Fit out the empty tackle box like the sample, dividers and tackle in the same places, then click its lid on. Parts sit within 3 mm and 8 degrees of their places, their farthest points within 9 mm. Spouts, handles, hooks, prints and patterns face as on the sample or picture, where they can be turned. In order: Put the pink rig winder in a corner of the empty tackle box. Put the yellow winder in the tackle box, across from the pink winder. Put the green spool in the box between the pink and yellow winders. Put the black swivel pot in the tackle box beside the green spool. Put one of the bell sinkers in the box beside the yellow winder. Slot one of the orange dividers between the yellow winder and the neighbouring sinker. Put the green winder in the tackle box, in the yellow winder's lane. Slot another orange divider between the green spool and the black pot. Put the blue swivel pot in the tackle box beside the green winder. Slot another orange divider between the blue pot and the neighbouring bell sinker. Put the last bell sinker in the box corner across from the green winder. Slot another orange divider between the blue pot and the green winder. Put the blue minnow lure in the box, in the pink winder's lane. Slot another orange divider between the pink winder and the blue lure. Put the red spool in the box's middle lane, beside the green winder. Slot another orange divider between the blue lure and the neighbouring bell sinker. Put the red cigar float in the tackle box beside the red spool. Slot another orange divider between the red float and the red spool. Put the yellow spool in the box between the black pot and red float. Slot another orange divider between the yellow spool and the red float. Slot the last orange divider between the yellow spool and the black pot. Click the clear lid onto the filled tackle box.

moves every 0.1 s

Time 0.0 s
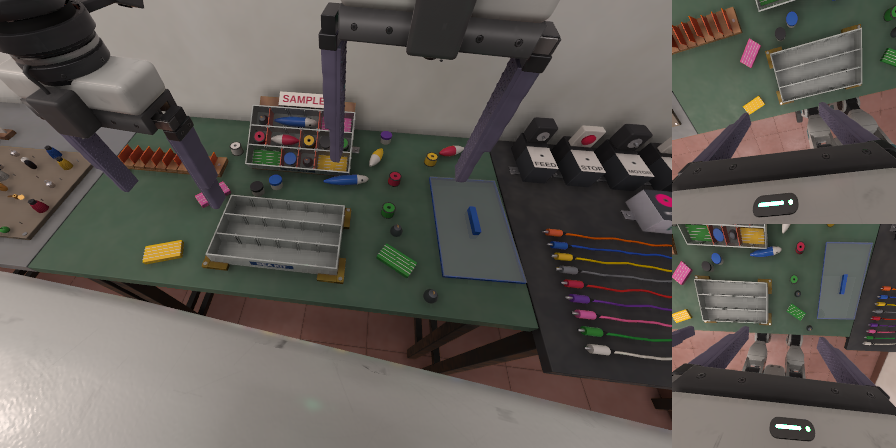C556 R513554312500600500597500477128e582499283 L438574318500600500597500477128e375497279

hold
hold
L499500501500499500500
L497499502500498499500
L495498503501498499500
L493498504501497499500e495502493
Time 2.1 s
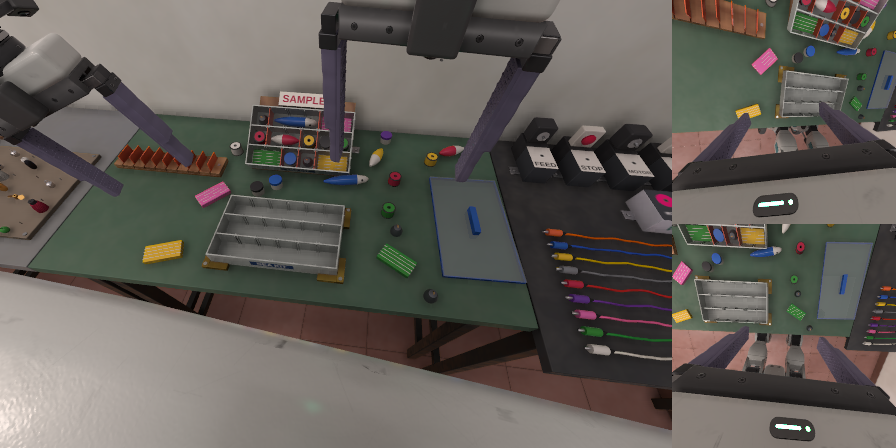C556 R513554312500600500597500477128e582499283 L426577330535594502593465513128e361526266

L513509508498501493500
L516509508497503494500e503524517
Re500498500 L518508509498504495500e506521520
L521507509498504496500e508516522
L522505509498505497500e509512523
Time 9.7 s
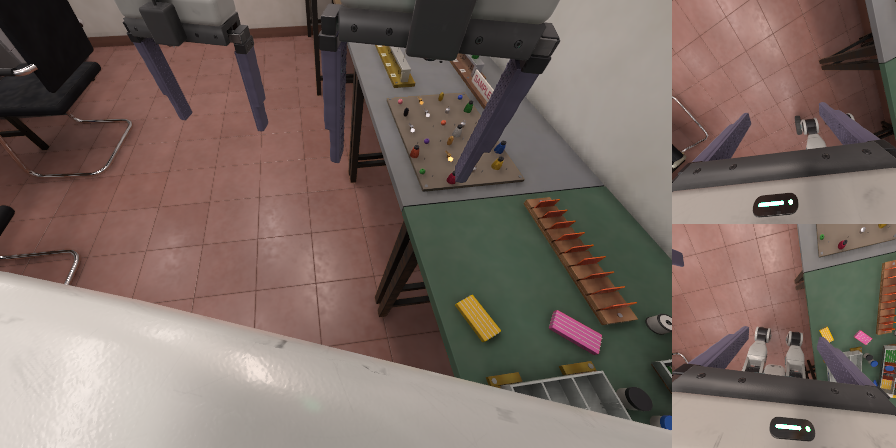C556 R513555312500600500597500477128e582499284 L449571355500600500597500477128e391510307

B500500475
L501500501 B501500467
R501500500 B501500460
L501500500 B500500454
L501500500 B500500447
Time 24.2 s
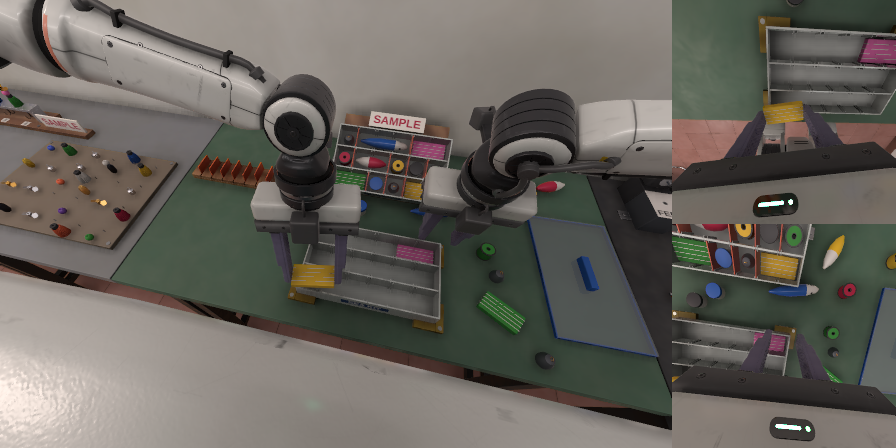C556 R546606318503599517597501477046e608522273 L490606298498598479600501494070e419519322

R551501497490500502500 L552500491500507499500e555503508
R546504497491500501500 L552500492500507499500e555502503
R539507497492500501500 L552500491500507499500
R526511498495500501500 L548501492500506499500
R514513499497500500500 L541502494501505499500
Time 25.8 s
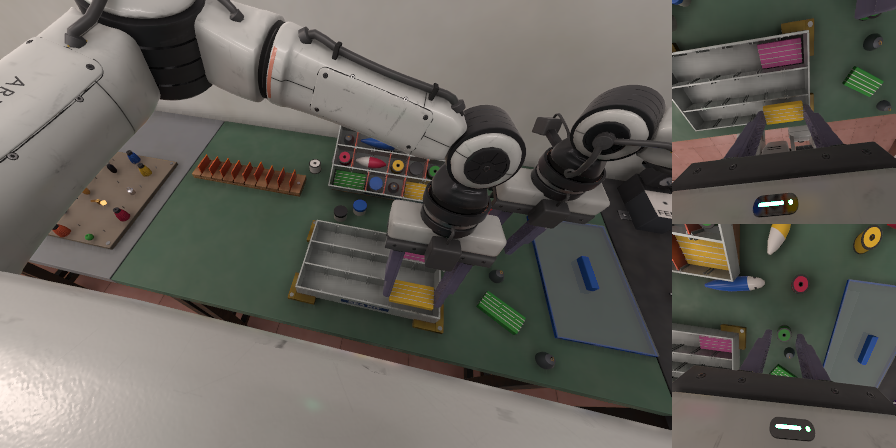C556 R570612317500600500597500477046e618527262 L527609292496598480597500477070e459525321

R500515501 L500507500
R500517500 L500509500
R500513500 L500512500
R500509500 L500514500e501505500
L500513500e501504500
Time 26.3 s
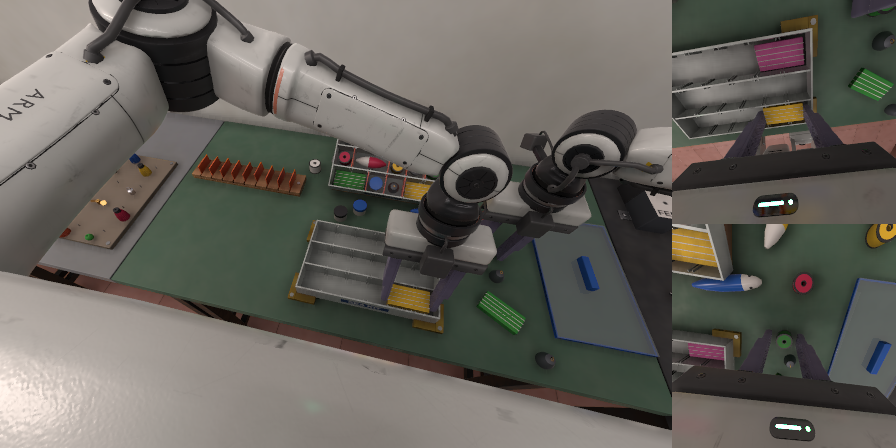C556 R570620317500600500597500477046e617530263 L527615291495598480597500477070e460528321

R500501500 L500511500e501506500
L500508499e500503500
hold
L500500500
hold
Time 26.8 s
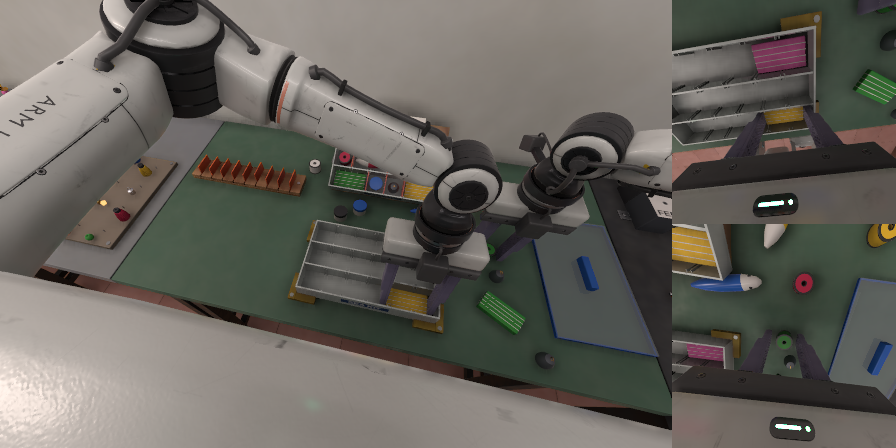C556 R570620317500600500597500477046e617530263 L527618291495598480597500477070e460529321

R500500500500500500481 L500501501500500500503
hold
L500500500
hold
hold
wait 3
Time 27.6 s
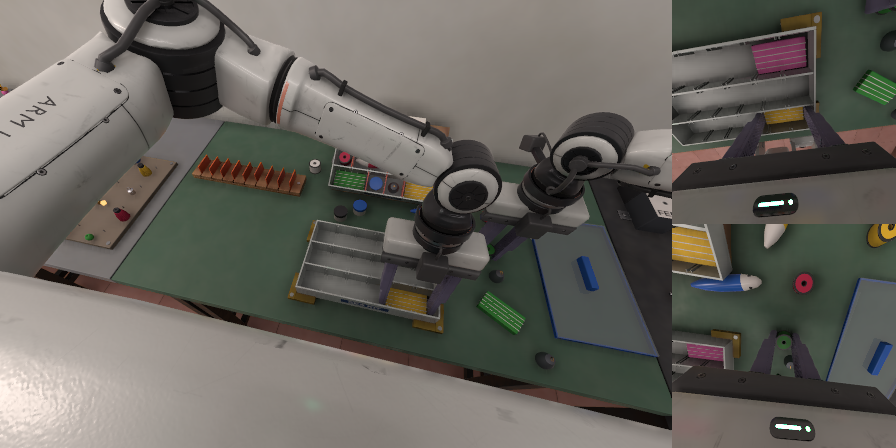C556 R570620317500600500597500477028e617530263 L527619291495598480597500477073e460529321

L500495500
L500489500
L500480500
L498474502
L490478516502502500500
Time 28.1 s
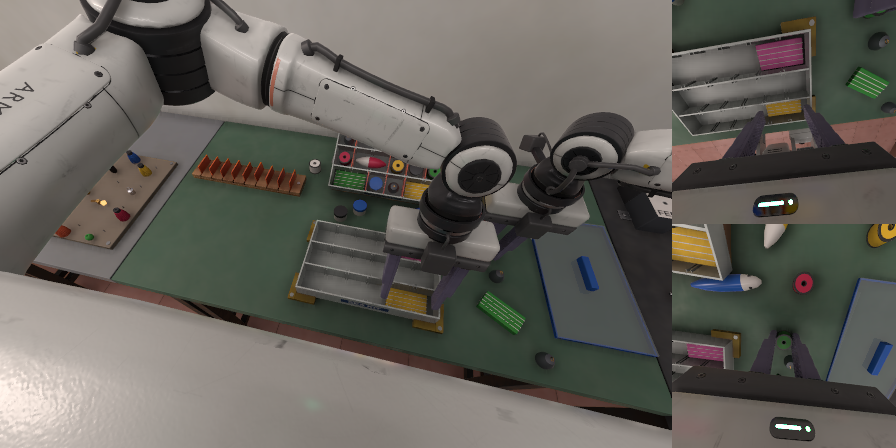C556 R570620317500600500597500477028e617530263 L527610292496598480597500477073e458525321

R500499500 L481486532503505499473
R500494500 L476494541504507499500
R499488500 L474499544505507499500e472493504
R495481498 L473500545506507499500
R488476495 L473500545506507498500
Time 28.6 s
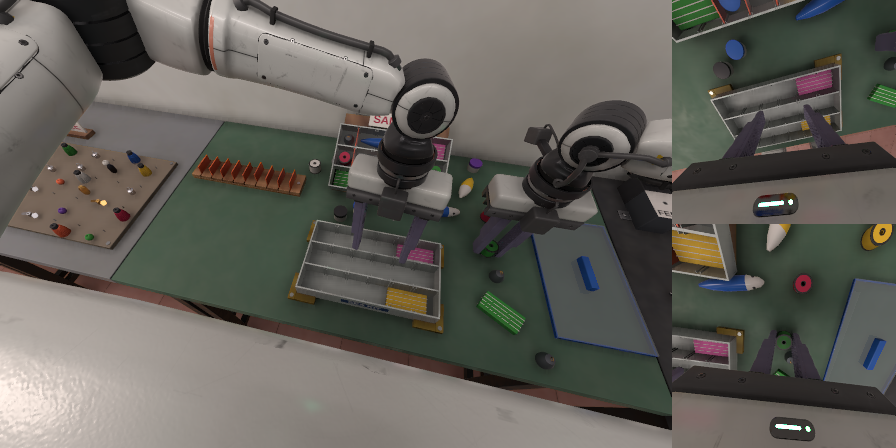C556 R569615316500600500597500477028e618528262 L514607314496599489594500465073e443521324

R473477489e494487507 L473500545506507498500
R460481483e488486514 L474501544505507498500
R454488480 L476503540505506498500
R453494479 L479506534505505499500
R456498481 L487509522503503499500
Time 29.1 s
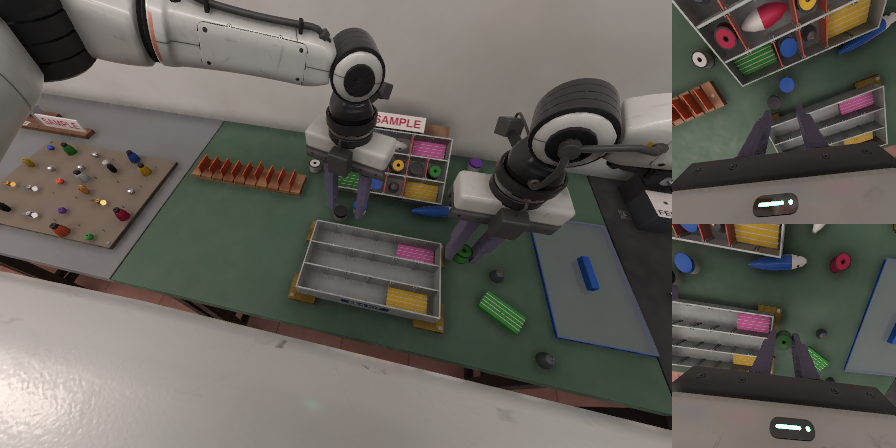C556 R548606308500600500597500477028e611522270 L500608337499600498589500454046e429522324

R461501483 L493512511502502500500
R473505488 L497509505501501500500
R484508493 L500504502
R493507497
R498504500 L500501499
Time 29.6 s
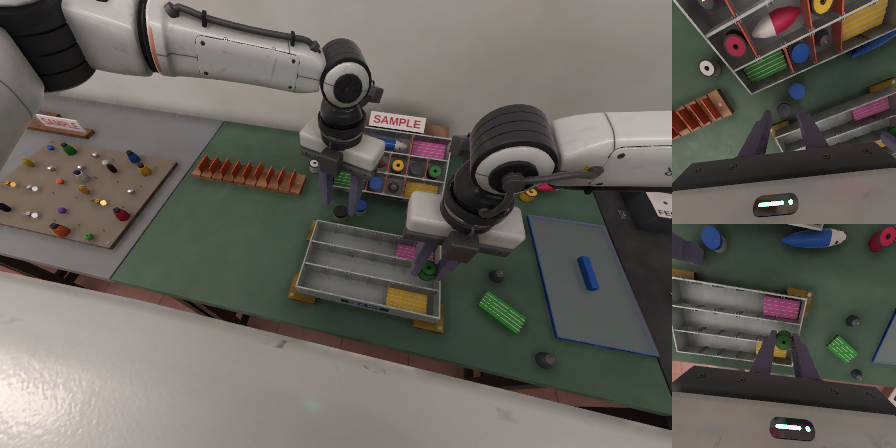C556 R535608302500600500597500477028e604523278 L499611340500600500588500452046e428525324

R500502501
hold
hold
hold
R500503500 L501505500e503498500
R501507501 L501510500e505502501
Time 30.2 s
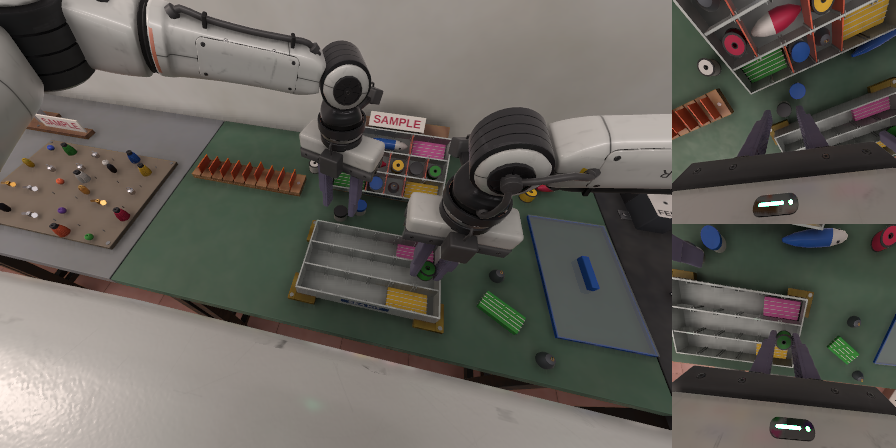C556 R535610302500600500597500477028e604524278 L499613340500600500588500452046e428524324

R501513501 L501514500
R500517500 L500517500
R499517499 L500514500
R500514500 L500509500
R500509500
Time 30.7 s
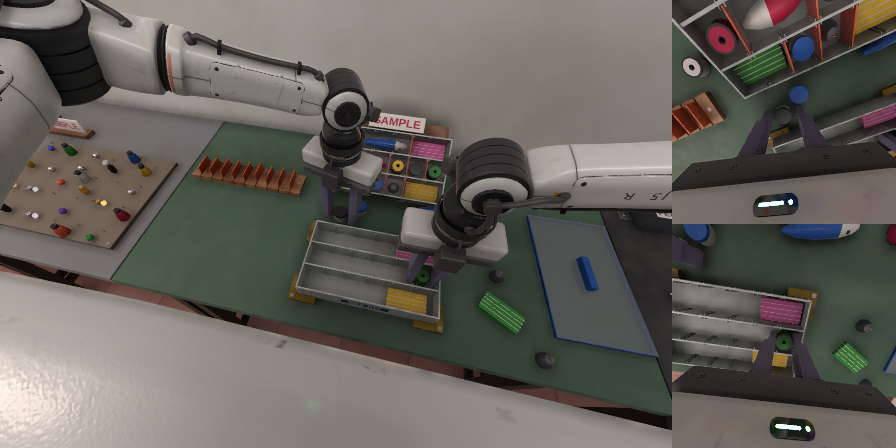C556 R535617302500600500597500477028e603529279 L499620340500600499588500452046e429529325

R500504500
hold
hold
R500500500500501500503 L500500500501499500481
hold
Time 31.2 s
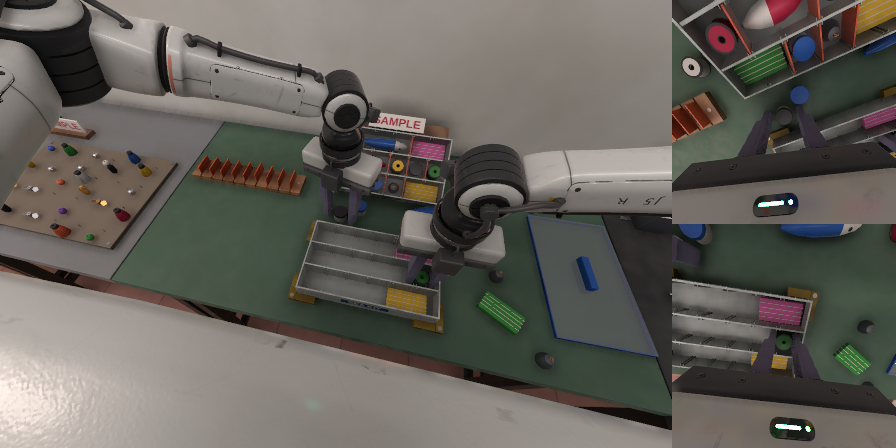C556 R535619302500600500597500477028e603529279 L499620340500600500588500453046e429529325

L500500500500500500500
hold
hold
hold
hold
hold
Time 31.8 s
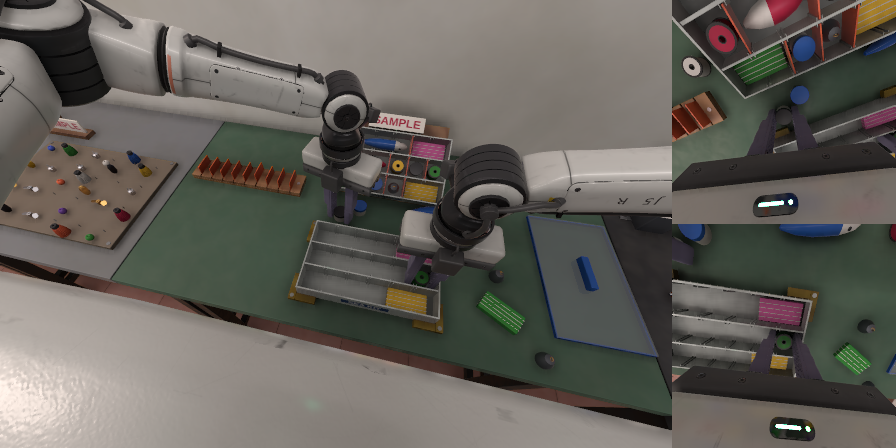C556 R535619302500600500597500476031e603530279 L499620340500600500588500453029e429529325

R500495500 L500497500
R500489500 L500492500
R500480500 L500486500
R502475498500502500500e503482495 L502481498
R515479489498512500500e515485484 L508476489500498500500e503484499
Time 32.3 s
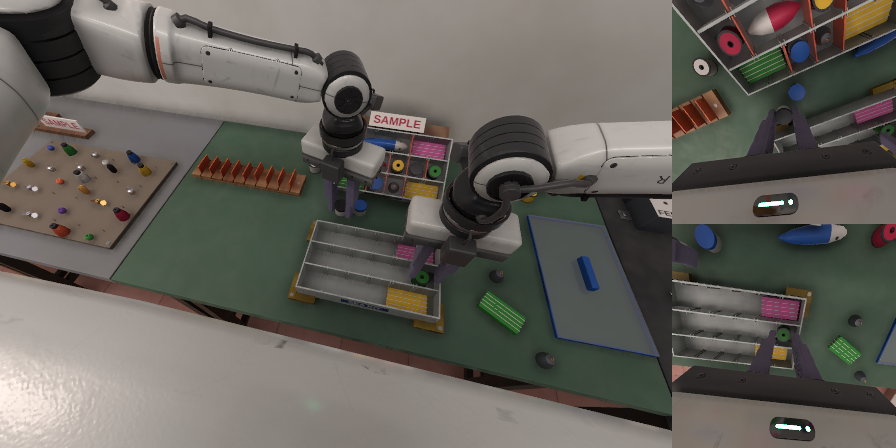C556 R536610301500600500596500473031e604524278 L500613339500600500588500453029e429525324

R529486478496524501510 L516474478500495500500
R538493471495531502500 L525481468500493501500
R541498469495533503500 L530491460499491501500
R541501469496534504500 L531497457499491500500
R541501468496534504500 L531499458500491500500e534494497
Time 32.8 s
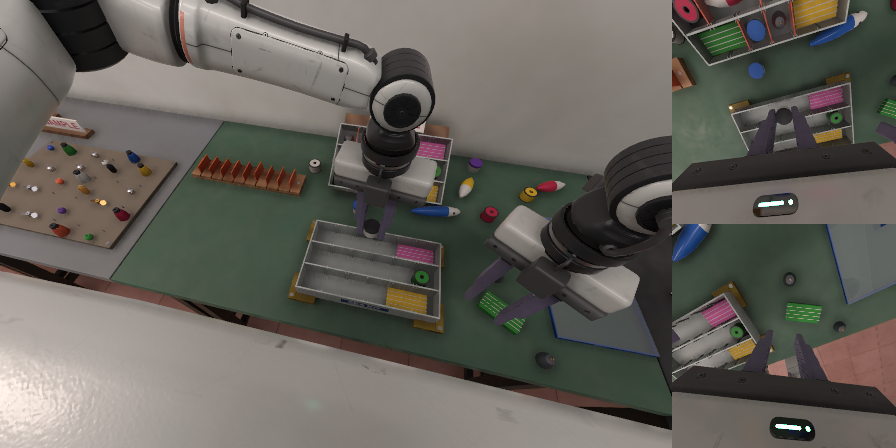C556 R557607285491599494563501422041e623525252 L514606319500600500594500467029e440520324

R541500468496534504500 L529500461500492500500
R540500469496534504500 L525502466500493499500
R537502472497530504500 L518505476499495499500
R531504476498526503500 L510508486499497500500
R521508483499518502500 L505507494
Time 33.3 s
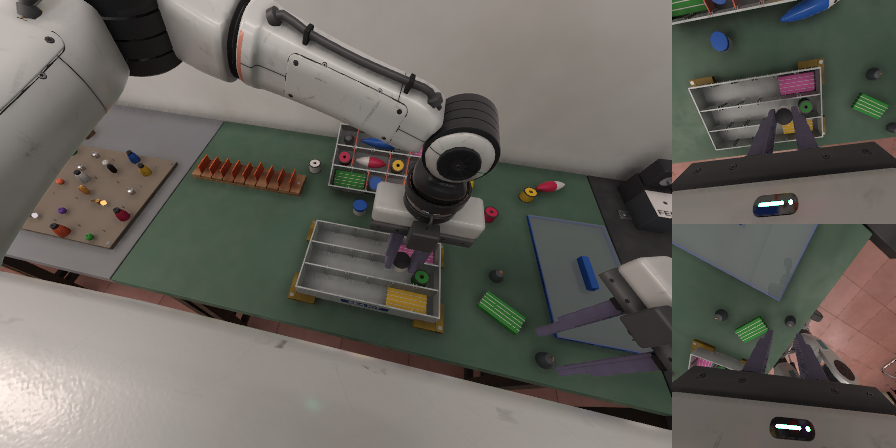C556 R577608270480598498511500401041e630533210 L524608305499600500597501477029e454519322

R512511491500510501500 L501504499
R505509497 L500502501500500499500
hold
R500501500499500500500
hold
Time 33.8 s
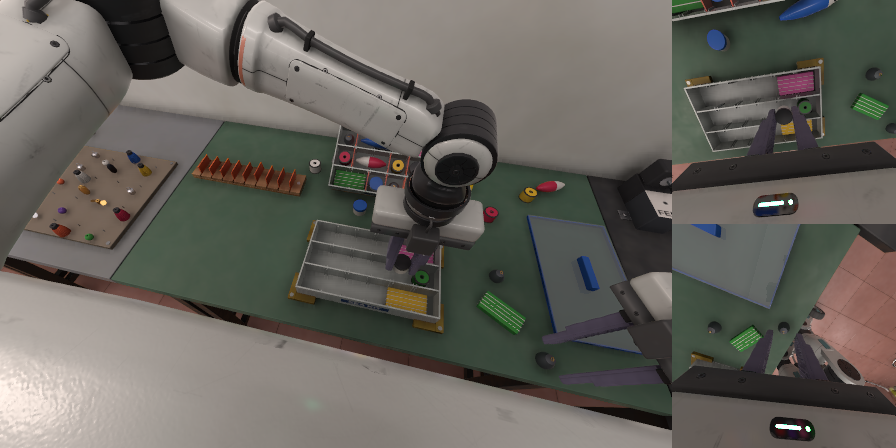C556 R579611268479598499505500400041e629534204 L524609305500600500597500477029e454520322

hold
hold
R500505501500508500500 L499503500
R501511502501514500500 L499507499
R501514501501510500500 L499513499
R500515500 L500516499
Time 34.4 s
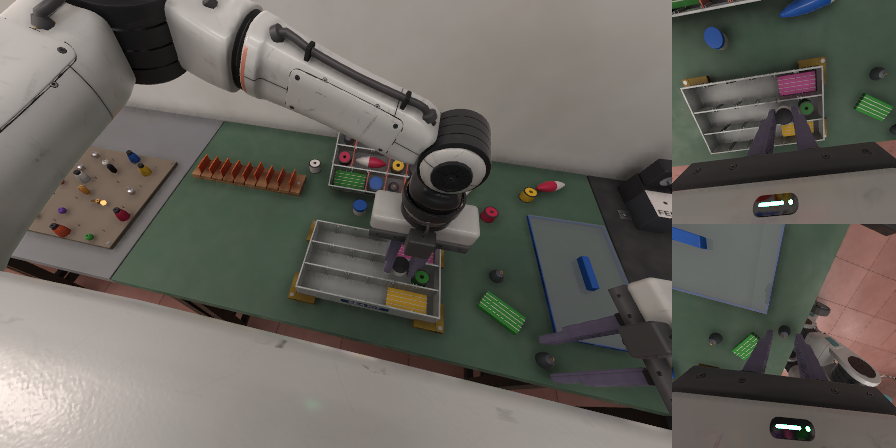C556 R579616268479598502491500400041e629535203 L524612305500600500597500477029e454522322

R500513500 L501516500
R500508500 L500514500
R500504500 L500510500
L501505500
L502502499
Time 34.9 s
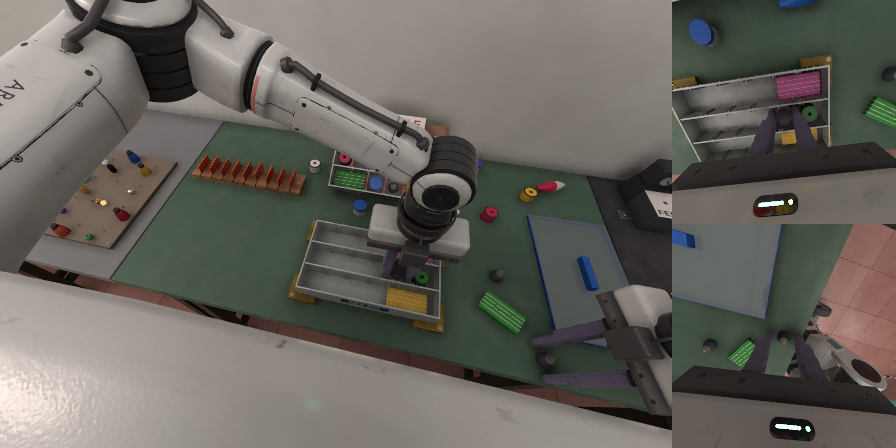C556 R579620268479598502491500400041e629535204 L524619304500600500597500477029e455526322

L503500499
L505499499e506496498
L506500499
L505500499
L503500499
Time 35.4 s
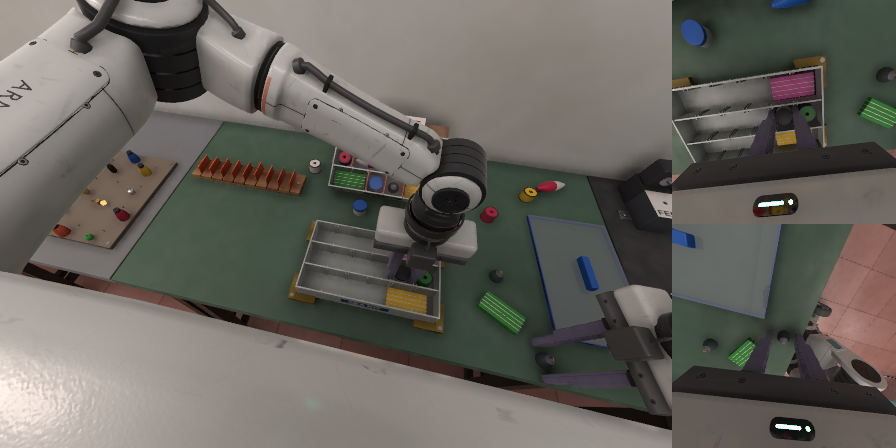C556 R579620268479598502491500400041e629535204 L527619304500600500597500477029e458525321

hold
L499500501
hold
hold
R500500500500500500481 L500500500500500500503
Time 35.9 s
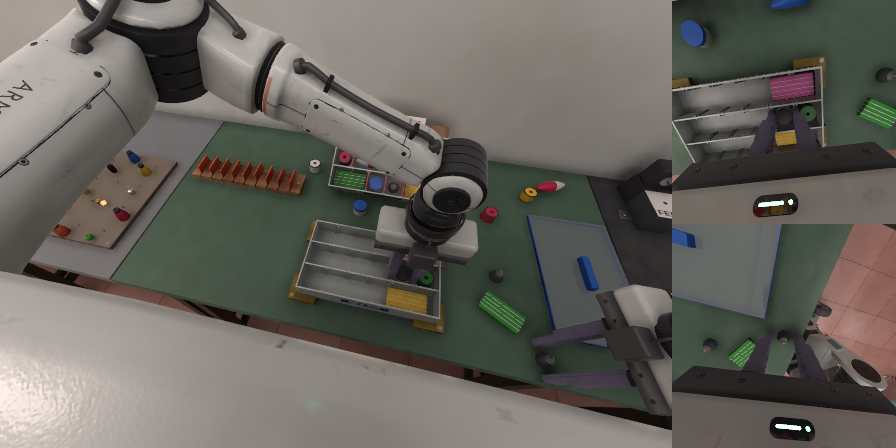C556 R579620268479598502491500400041e629535204 L527619304500600500597500477029e458525321

hold
hold
hold
hold
hold
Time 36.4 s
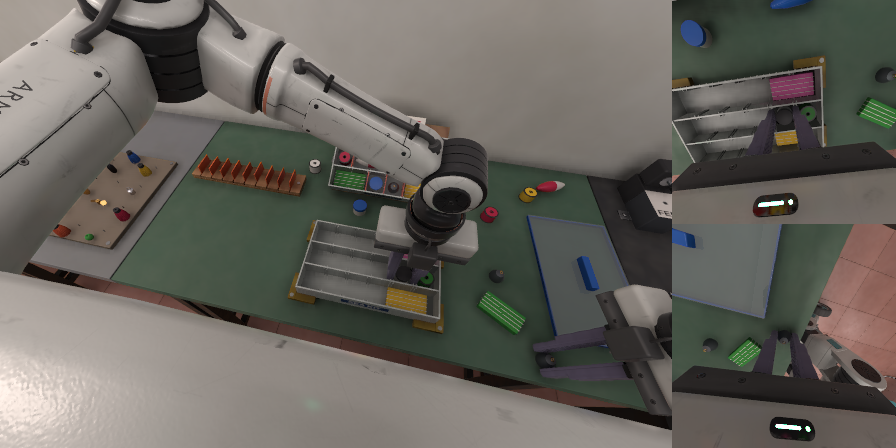C556 R579620268479598502491500400024e629535204 L527619304500600500597500477032e458525321

hold
hold
R500494500 L500495500
R499487500500499500500 L500489500
R495481502500496500500 L500480500
R489477505500492500500 L498474501
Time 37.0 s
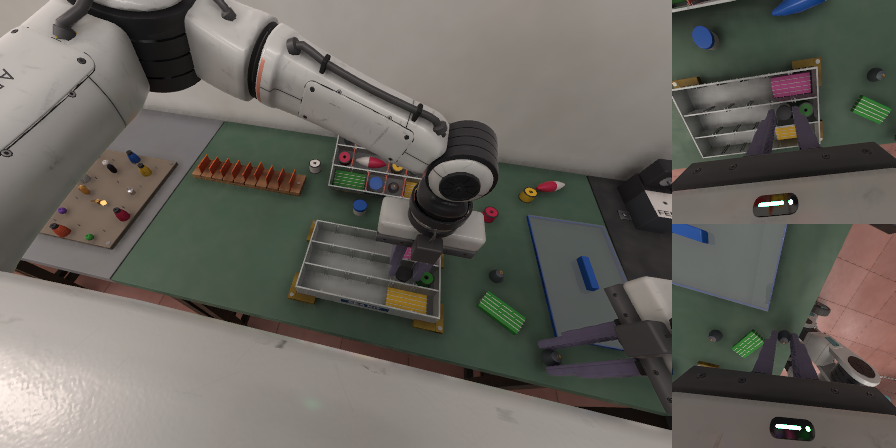C556 R577613269479598501495501400024e629534204 L527612304500600500597500477032e457523321

R475477510499484500500 L487475512
R461481515500476500500e505485562 L476480525500500501487e485494502
R454488518500472500500 L468490534e464494505
R453493519500471500500 L464497536e460495504
R451497519500471500500 L463500537
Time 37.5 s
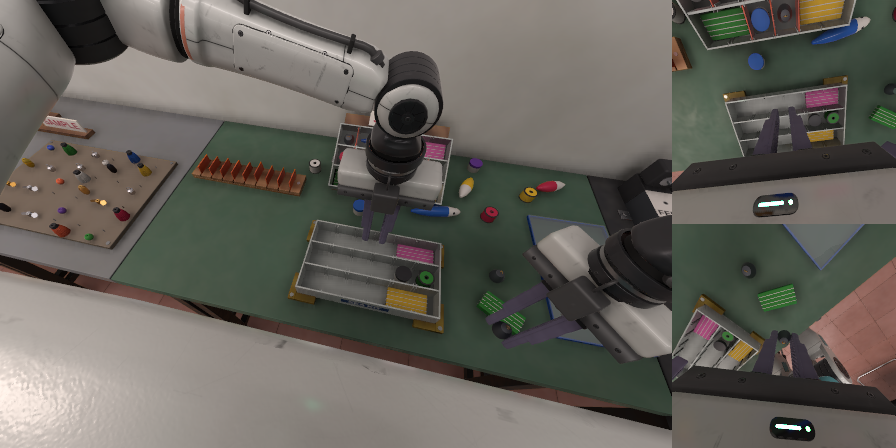C556 R555606278482598491543500410024e628526237 L511605320500600500597500477019e441518323

R451499519500471500500 L464500538
R451500519500471501500 L463500539
R451500519500471501500 L463500538
R451500519501471501500 L463501537e470502496
R452500518501471501500 L464501538e473501495
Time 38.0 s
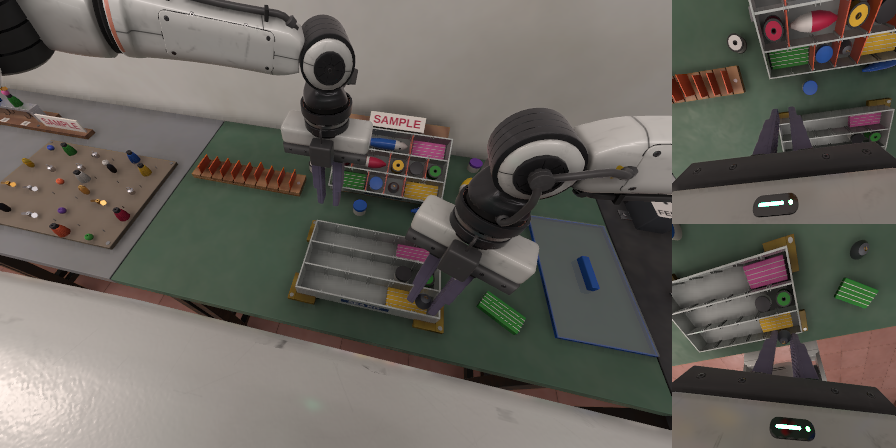C556 R527606289490598482585499447024e607523275 L491605341500600500597500477019e422520323

R456500517500474501500 L464500538e477502495
R463501515500478501500 L464500537e479504495
R474505510501484501500 L467500534e484504496
R485508505501490500500 L472501529e489504497
R494507503 L481505520e495504499
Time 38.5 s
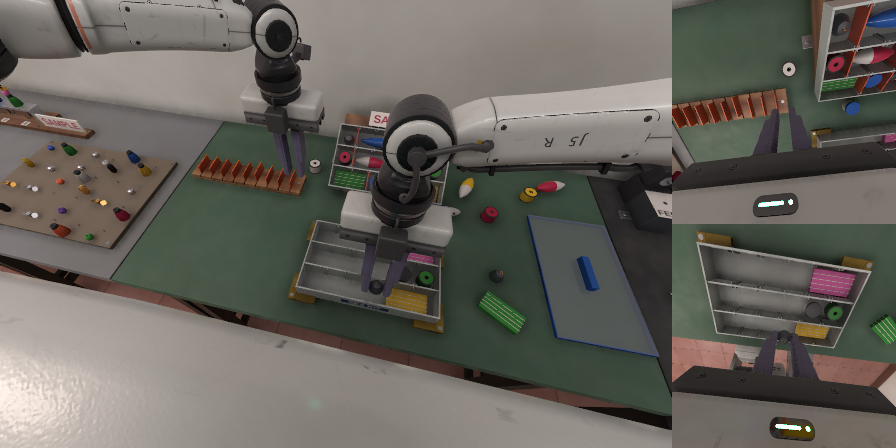C556 R512608295496598480597499477024e586526289 L473606360500600500597500477019e412522321

R499504501 L489508512
L496507506
R501500500500500501500 L499504502
hold
hold
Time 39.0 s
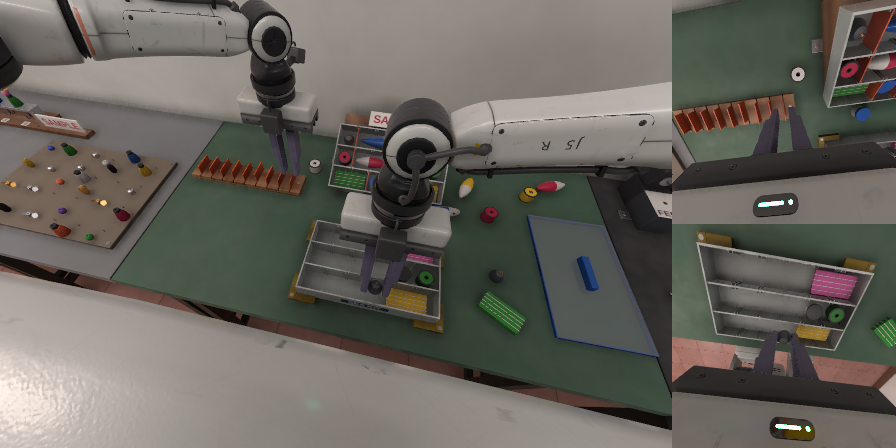C556 R512609295495598480597500477024e587527289 L472609362499600500597501477019e412524321

hold
R499503500500502499500 L501503500500500499500
R499507500500504499500 L501506500
R499512500 L500509500
R500516500 L500510500
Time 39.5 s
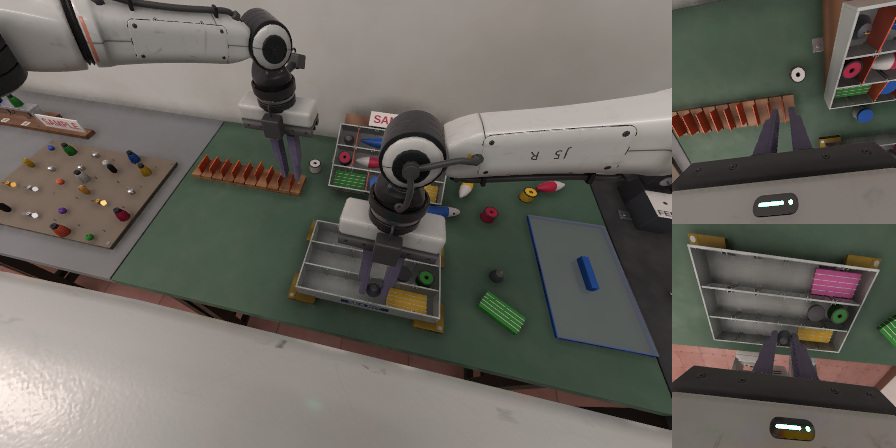C556 R512613295495598480596500473024e586528290 L472612362500600500597500477019e412525321

R500516500 L500508500
R500514500 L500505500
R500509500 L500502500
R500504500
R502501500 L500500500
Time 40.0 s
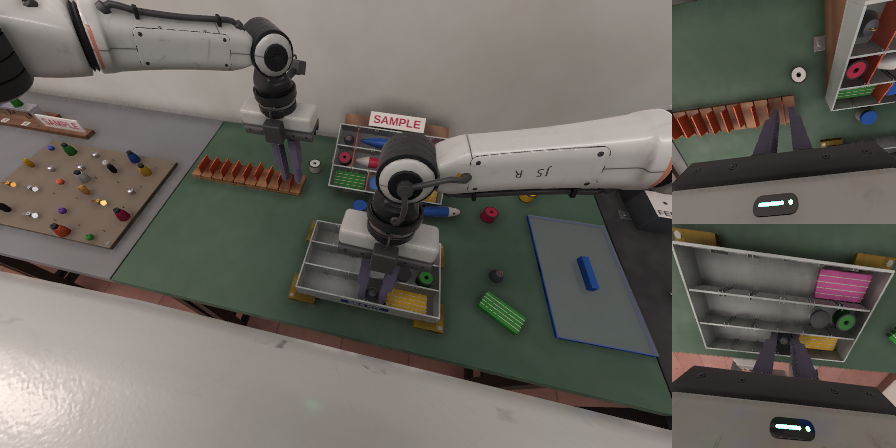C556 R512618295495598480596500474024e585532290 L472613362500600500597500477019e412526321

R504500499
R505500499
R505500499
R504500499
R503500499
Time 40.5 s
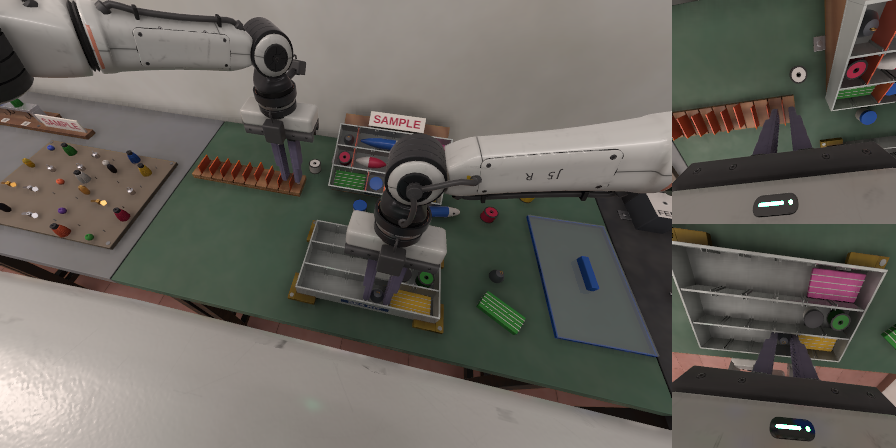C556 R514619294495598480596500474024e587532289 L472613362500600500597500477019e412526321

R501499500
R499499500
hold
hold
R500500500500500500503 L500500500500500500482
hold
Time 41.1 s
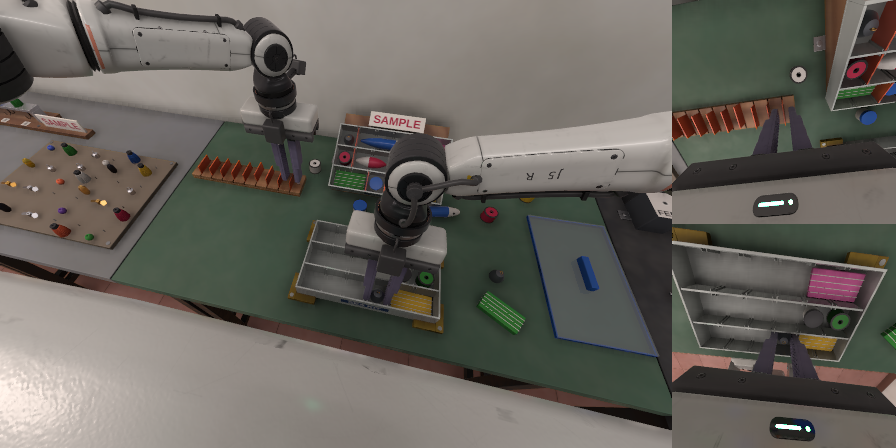C556 R514619294495598480596500474024e587532289 L472613362500600500597500477019e412526321

hold
hold
hold
hold
R500495500 L500492500
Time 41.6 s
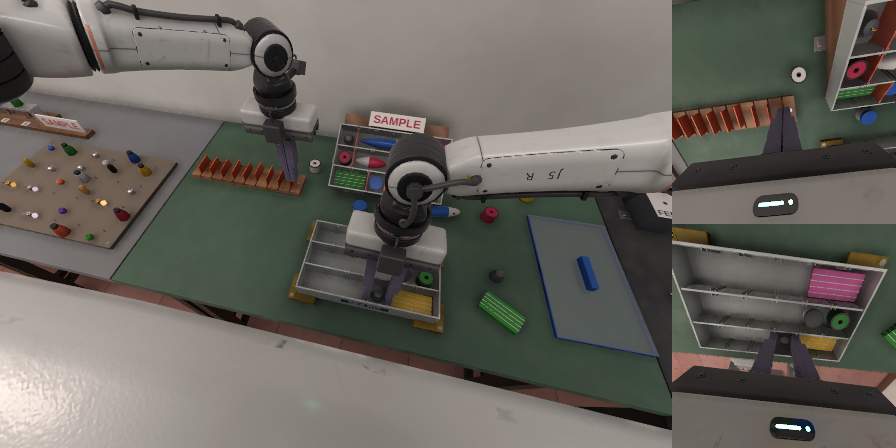C556 R514618294495598480596500474027e587532289 L472613362500600500597500477000e412526321

R500489500 L501484499
R500480500 L504478494
R503474500500501500500 L509477486
R519478498502505500500e520482487 L518480474e503485499
R536487495504509499540 L526486464e507486500
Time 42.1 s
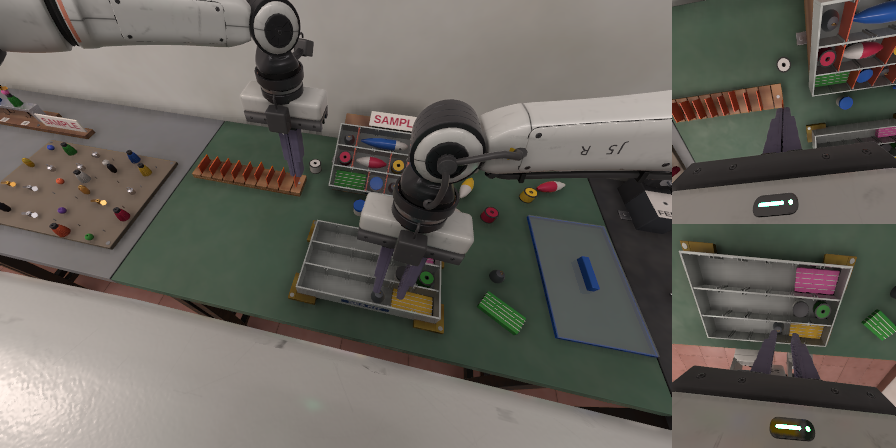C556 R520607294494598483595500468027e592525286 L478602353500600500597500477000e412521320

R547494493505512498540 L530492459e512490502
R551498493505513498540 L530497458
R552500494504513497540 L529500459
R552500494504513497532 L529500459
R552501493504513496500 L529500458
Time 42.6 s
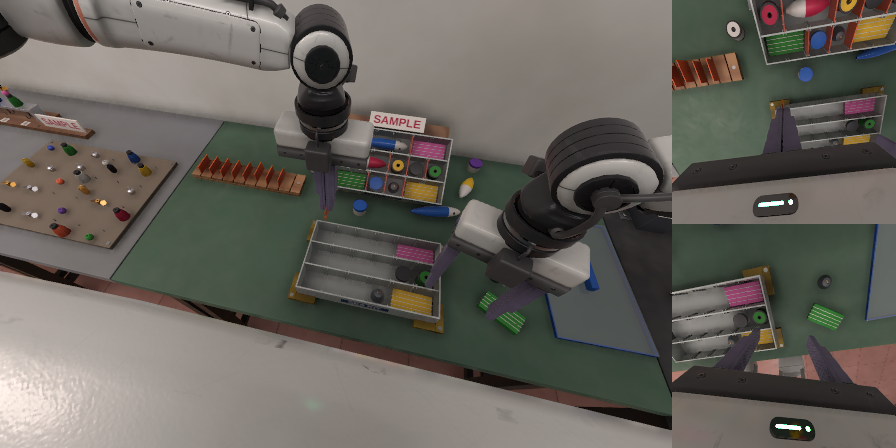C556 R548607290495600494584501446087e616522264 L494601330500600501597500477000e420517322

R551503493504512496500 L530500458e528493503
R545508494504511496500e522503458 L530500459
R537513495503509497500 L530500459
R523514498502506498500 L529500458
R511515499501503498500 L528501459
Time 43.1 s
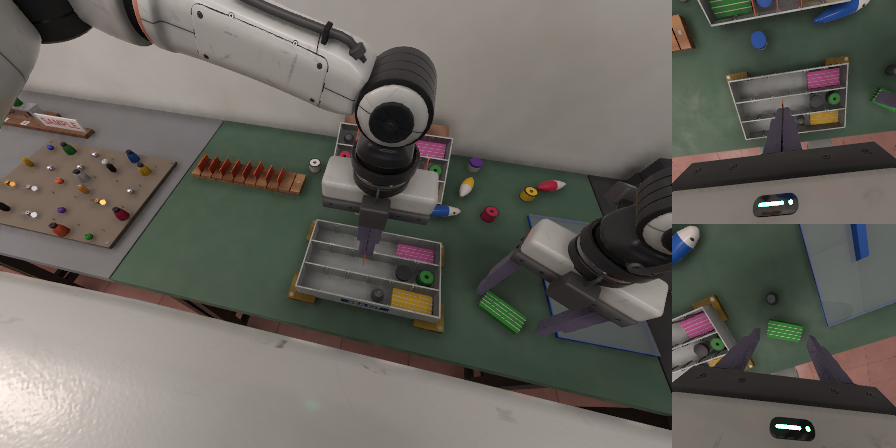C556 R568612287499600500574501432087e626525244 L510600307500600501597500477000e437513323

R504510500 L526501463
R501505500 L522502469
L516505478
L510507487
L504506495
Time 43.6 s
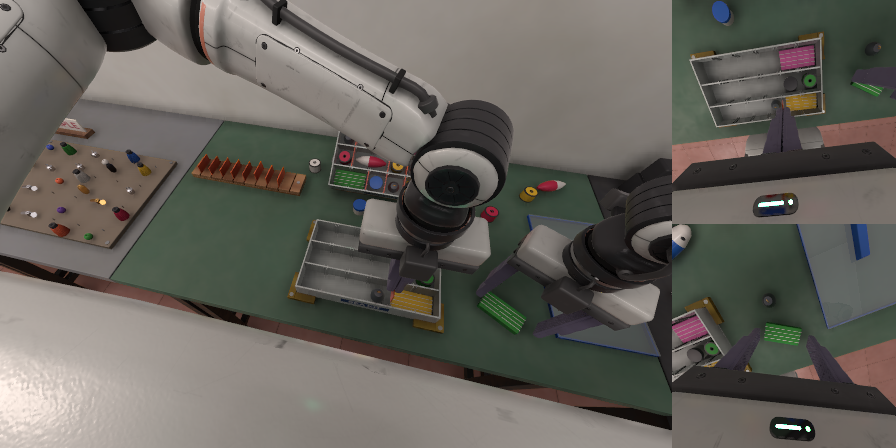C556 R568614287500600500573500432087e626526244 L519603294500600500597500477000e452514321

L501504499
L500502500
hold
hold
R499503501500502500500 L499503501
R499507501500504500500 L499506501
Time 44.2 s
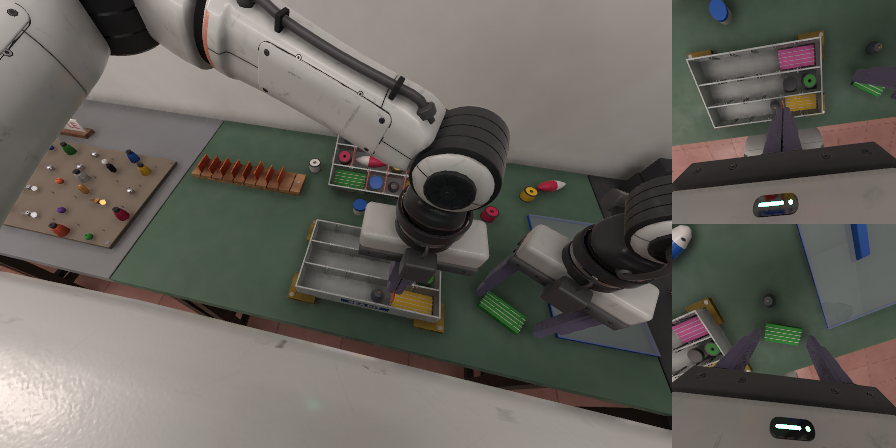C556 R568614287500600500573500431087e626527244 L519604294500600500597500477000e452515321

R499511501 L499508501e502501500
R499512500 L500510500
R500509500 L501514500
R500505500 L500518500
R500503500 L499520500
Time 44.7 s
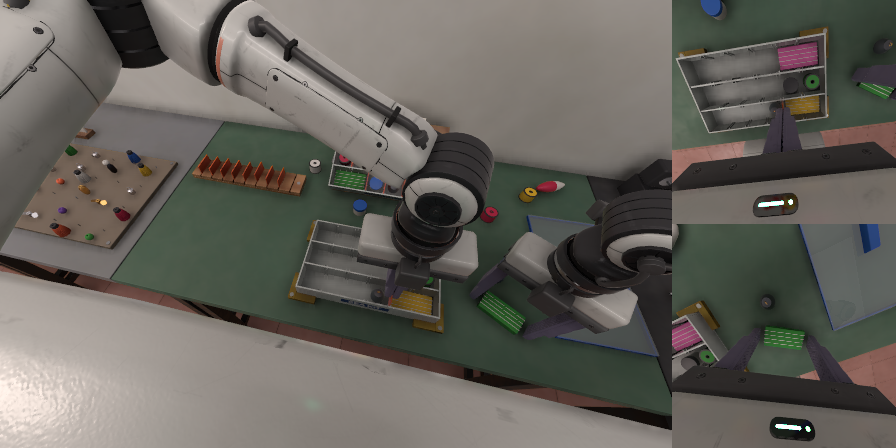C556 R568620288500600500571500430087e626529246 L519610294500600500597500477000e454518322

L499519501
L499514501
R500500500500500501481
L500507500
hold
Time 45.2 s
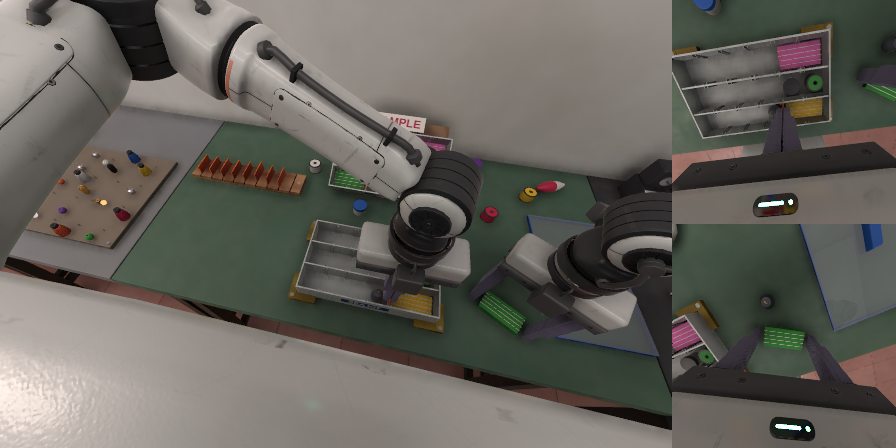C556 R568620287500600500571501430087e626529246 L520614294500600500597500477000e454521322

hold
hold
hold
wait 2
L499504500
L499501500
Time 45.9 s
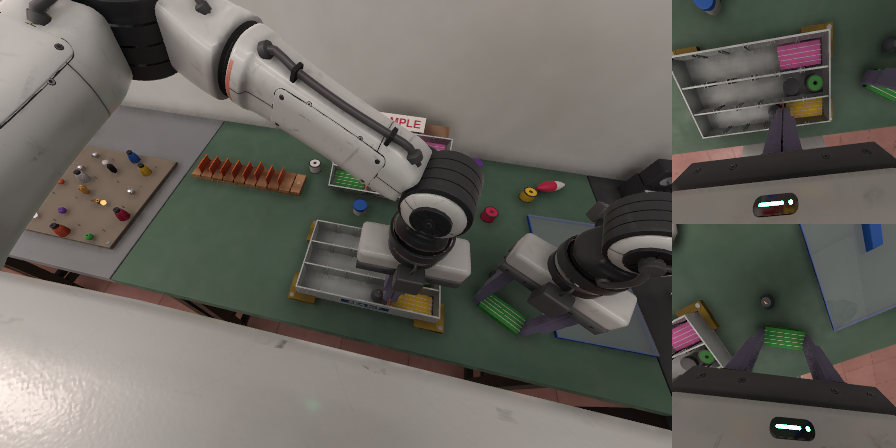C556 R568620287500600500571501430070e626529246 L519614294500600500597500477000e454520322

L499500500
L500500500500499500514
hold
L500500501
hold
R500500500
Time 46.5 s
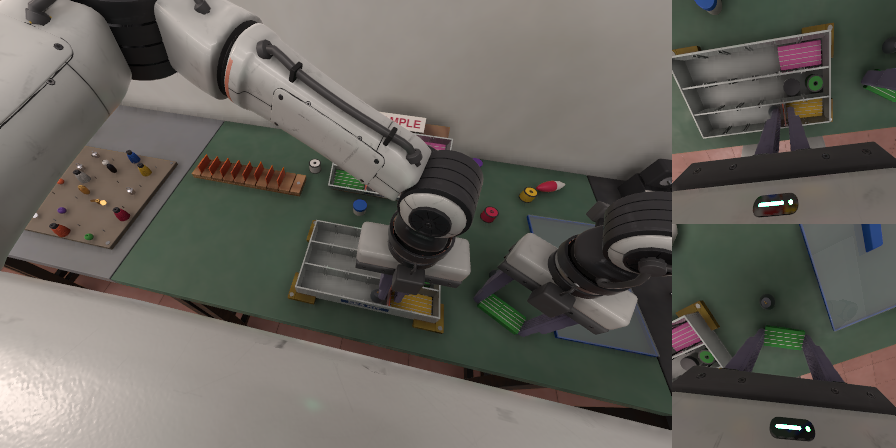C556 R568620287500600500571501430070e626529245 L519614294500600500597500477015e454520322

hold
hold
R500494500 L500494500
R500487500 L501488500500500500486
R500480500 L506486500
R501473500 L512488499
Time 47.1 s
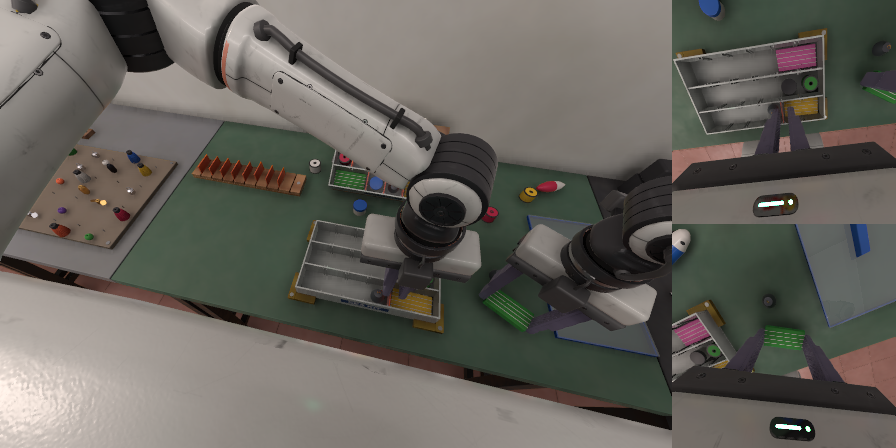C556 R568613287500600500571501430070e627527244 L521609294500600500597500478013e454518321

R504462500 L519494499e516496495
R508454498 L523500500
R515453496 L517504500
R522457495 L509507500
R528469494 L504506500
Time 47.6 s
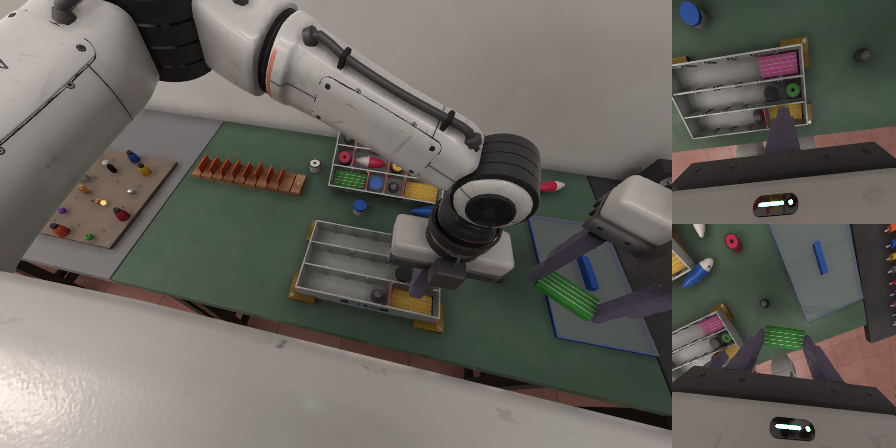C556 R576589286499600501571501430070e629522233 L529610294500600500597500478000e462519319

R531484493 L501505500
R524498495 L500510500
R513507497499500499500 L500515500
R506508499 L500515500
R502505500 L499518500
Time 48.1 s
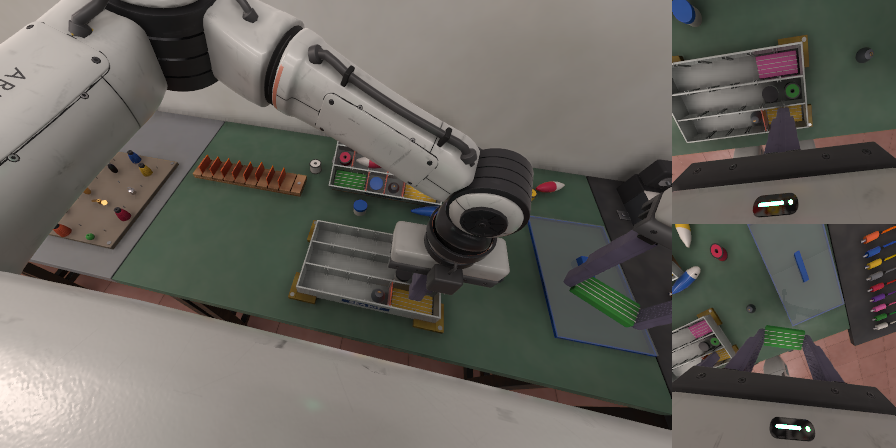C556 R585589284500600500571500430070e631525224 L530613294501600501597499478000e463521320

R501503501 L499519498
L498519495
L498519493
L497519492
L497519491
